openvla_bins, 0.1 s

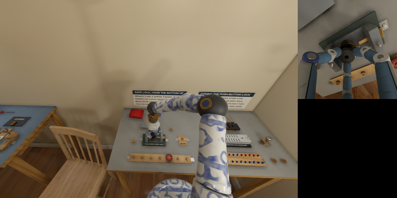R 26 245 846, 0 77 64, 48 56 -68, 27, tips 0 -22 146, 18 10 146, -19 10 146. Base. Camera 805, 0 -77 -64

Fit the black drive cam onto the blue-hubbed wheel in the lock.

128 128 127 128 128 128 22 128 128 128 128 128 128 128 128 128 128 128 128
